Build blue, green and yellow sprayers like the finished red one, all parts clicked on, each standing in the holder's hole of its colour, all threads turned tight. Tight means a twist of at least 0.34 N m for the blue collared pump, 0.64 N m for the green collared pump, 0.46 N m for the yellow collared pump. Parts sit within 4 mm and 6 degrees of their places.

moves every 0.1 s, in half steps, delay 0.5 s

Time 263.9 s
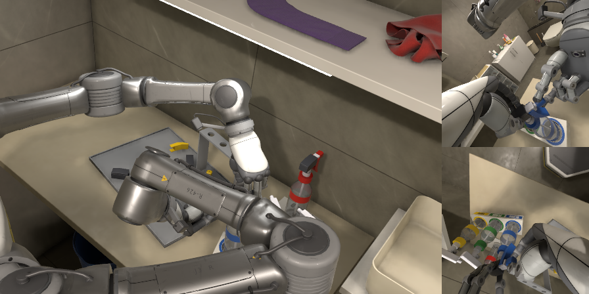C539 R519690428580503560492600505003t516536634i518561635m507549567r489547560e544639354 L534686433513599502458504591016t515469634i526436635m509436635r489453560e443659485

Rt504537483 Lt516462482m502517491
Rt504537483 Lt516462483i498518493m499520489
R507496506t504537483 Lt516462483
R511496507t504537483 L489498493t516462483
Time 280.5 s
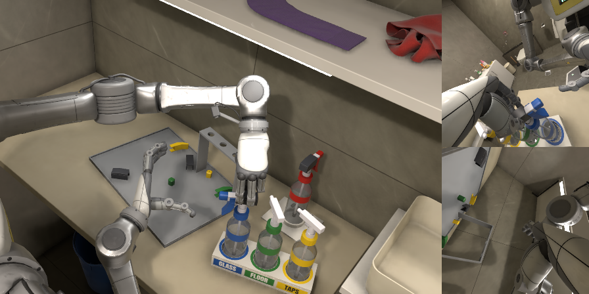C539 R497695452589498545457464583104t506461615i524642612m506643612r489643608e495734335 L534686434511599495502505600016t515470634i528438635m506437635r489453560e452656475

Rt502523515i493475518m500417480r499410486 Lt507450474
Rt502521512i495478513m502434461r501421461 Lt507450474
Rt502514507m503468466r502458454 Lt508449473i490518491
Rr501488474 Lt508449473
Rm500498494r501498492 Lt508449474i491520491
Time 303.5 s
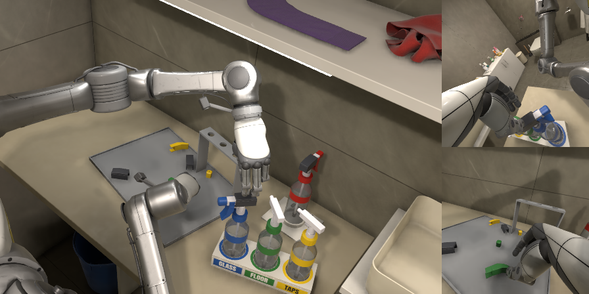C539 R490729471473589537563487577014t515529634i517572636m507547580r489544572e499727354 L533676433512599499477504597025t515470634i526429635m507429635r489457571e448652481

hold
R498498500
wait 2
R495514503500496500500
R494528507500492500500
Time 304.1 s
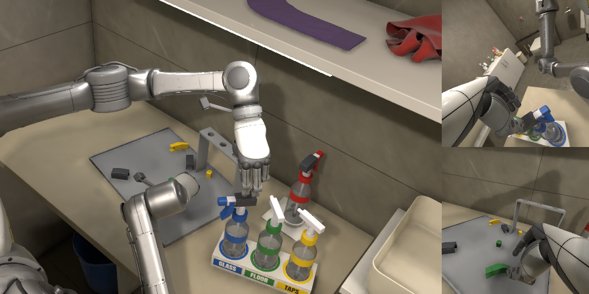C539 R490728471473589537563487577014t515529634i517572636m507547580r489544572e499727354 L533676433512599499478504597025t515470634i526429635m507429635r489457571e448652481

R494534507
R492532506
R492530506
R493524504
R495512503
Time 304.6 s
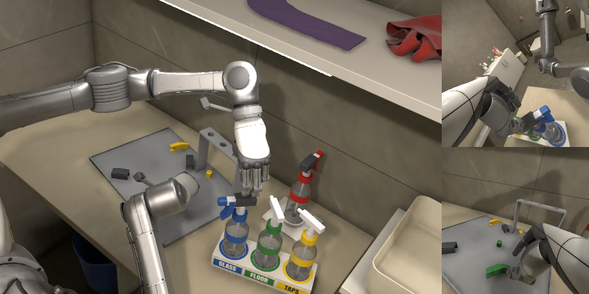C539 R490730472473589537562487578014t515529634i517572636m507547580r489544572e499727354 L533676433512599499478504597025t515470634i526429635m507429635r489457571e448652481

hold
hold
R499500498t501502500i500497500
Rt501505500i500494500
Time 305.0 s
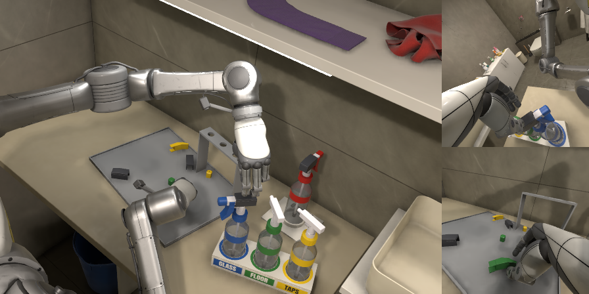C539 R489737473472589536560487579014t515529634i517572636m507547580r489544572e497729353 L533676433512599499477504597025t515470634i526429635m507429635r489457571e448652481

Rt501505500
Rt501505500i500494500
Rt501505500i501494500
Ri501494500
R498498500t501504500i501493500
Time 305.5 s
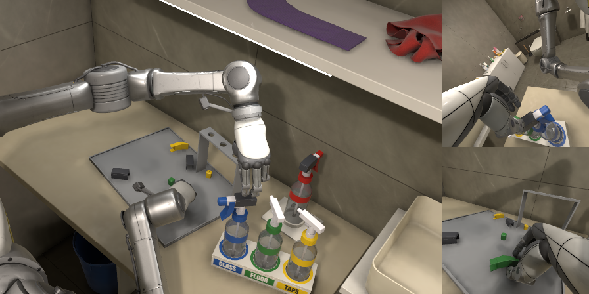C539 R488738474472589536560487579014t515529634i517571636m507547580r489544572e496730353 L533676433512599499478504597025t515470634i526429635m507429635r489457571e448652481

Rt500501499i500497499
Rt501506498i501493497m500500499r500500499
Rt501510497i502490496m500500496r500500497
Rt501512497
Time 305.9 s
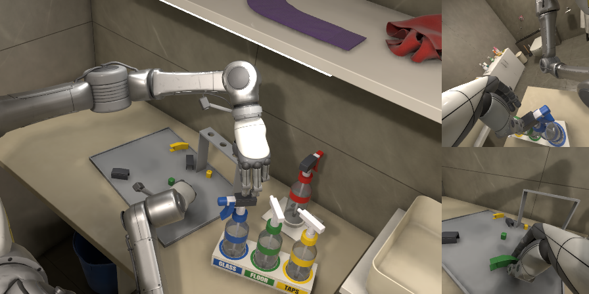C539 R488739474472589536560487579004t516535634i517564636m507547580r489544572e496730353 L533676433512599499478504597025t515470634i526429635m507429635r489457571e448652481

Rt501511497m500500496r500500497
Rt501511497i501490496m500500497r500500497
Rt501510497i501489496m500500497r500500497
Rt501511497m500500497r500500497
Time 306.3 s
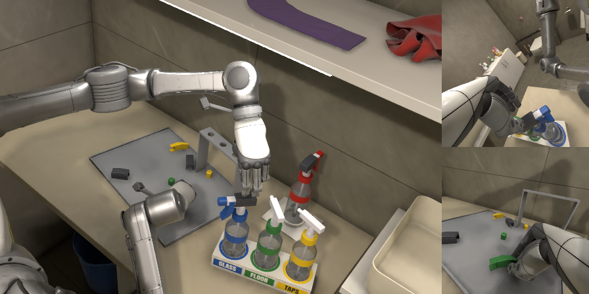C539 R488739474472589536560487579002t516536634i517561636m507547580r489544571e496730353 L533676433512599499478504597025t515470634i526429635m507429635r489457571e448652481

Rt501511496m500500497r500501497
Rt501511496m500500497r500501497 Lt499504501i499494502m500504497
Rt501511496m500500497r500501497 Lt497516502i497480503m499517484
Rt501511497i502489496m500500497r500501497 Lt495530501i495468501m499525464
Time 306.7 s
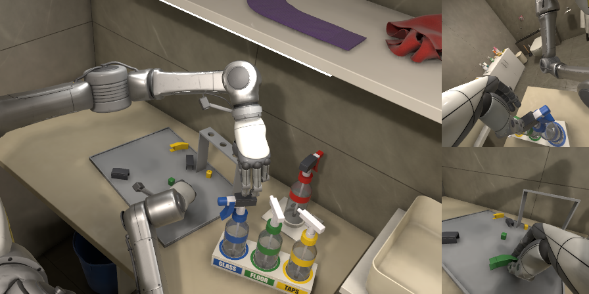C539 R488739474472589536560487579000t516538634i518560636m507547575r489544568e496730353 L533676433512599499478504597025t515470634i526429635m507429635r489457571e448652481

Lt494534498i493467497m500518453
Rt501511497m500501498r500501498 Lt496525497i493478496m501507466
Rt501511496r500501499 Li496490497m501501484
Rt501511496 Lm500500494
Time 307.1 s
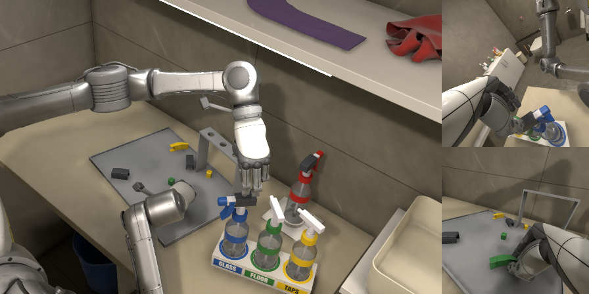C539 R488739474472589536560487579000t516538634i517560635m507547572r489545564e496730353 L533676433512599499478504597025t515471634i525428636m507430635r489457571e448652481

Rt501511496 Lm500499496
Rt501511497
R501482496t501511497
R504460491500498498500t501511497
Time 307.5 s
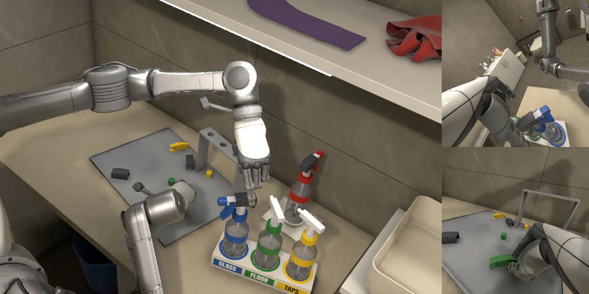C539 R488739474472589536560487579000t516537634i518560635m507548569r489546561e496730353 L533676433512599499478504597067t509505634i518391635m506454587r489457571e448652481

R505436489501494494500t501512497
R503422488501490486500t501512497e543466516
R495420495503480470500t501512496
R485428503505470454500t501511496
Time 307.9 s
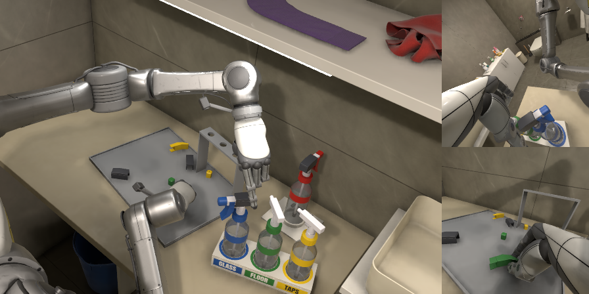C539 R488739474472589536560487579001t516537634i518560635m507548568r489547560e496730353 L533676433512599499478504597073t509510633i517388634m506453581r489457571e448652481

R478440507504464446500t501511496
R476448505505462442500t501511496
R477456503505462442500t501511497
R477462503503462441500t501511497 Lt500498500i499503501
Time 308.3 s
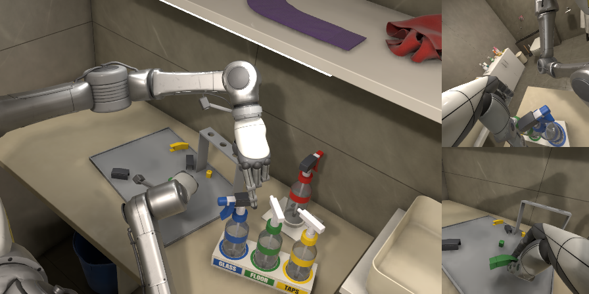C539 R489727472475590536556483581001t516537634i518560635m507548568r489547560e501726355 L533676433512599499478504597073t509510633i517388634m506453580r489457571e448652481

R479468501503462441500t501511497 L483496492500502498500t501494500i500509501
R479470501503462441500t501512496e545442510 L464494486499504498500t501492500i500512501
R478474499503464441500t501512496e543440510 L441492480500508498500t501490500i500513500
R476478497503466441500t501512496e539442509 L421494478504514499500t502490500i500511500
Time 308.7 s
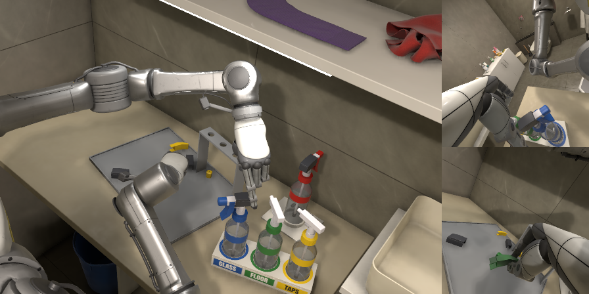C539 R487714473502593536525465590001t516537634i518560635m507548568r489547560e512715360 L533676433512599499478504597073t509510633i517388634m506453580r489457571e448652481

R479480495503466441500t501511497 L414504490512520503500t502489500i500511500
R481484494503464441500t501511497 L420516510519522508500t502489500i500510500e477502521
R481486494503464441500t501511497 L435530534523518516500t502489500i500511500e482496516
R484488490503466441500t501512496 L444540555528516521500t502489500i500511500e487488513
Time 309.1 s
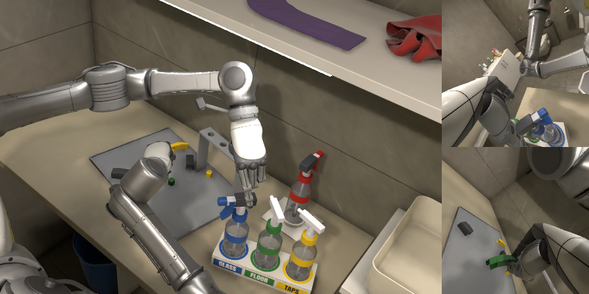C539 R484707474531585543483461590001t516537634i518560635m507548568r489547560e521704363 L530676432513599499479504598063t510504633i516397635m506453580r489457571e446653483

R484492490503468441500t501512496 L451542569529512525500t502489500i500505500e487486511
R484494488504468439500t501512496 L454540574529506527500t501492501i500505500
R481496485504466439500t501511496 L450536573529502527500t500496500i501507499m500500499
R484498482502466439500t501511496 L444534571527500527500t499504500i499500500m500500499
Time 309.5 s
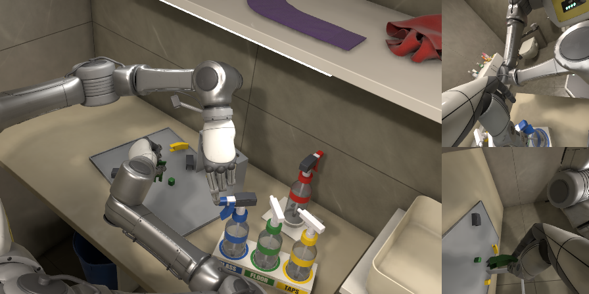C539 R481702474552565556446475580001t516537634i518560635m507548568r489547560e528692365 L513677431512599505491496600043t512491633i516411635m506453580r489457571e439654489

R486500480502468439500t501511497 L442530565525496526500t500502500i499500500m501500500e477478517
R486504480504468439500t501511497 L438528555523494524500t500498500m500500501e475474519
R487506478503468441500t501512497 L446520539518494519500t501481497i502517497m500500499r500500498e478482515
R489510475503468441500t501512497 L460512523511494513500t500499500i501500500m500500499r500500499e485486511
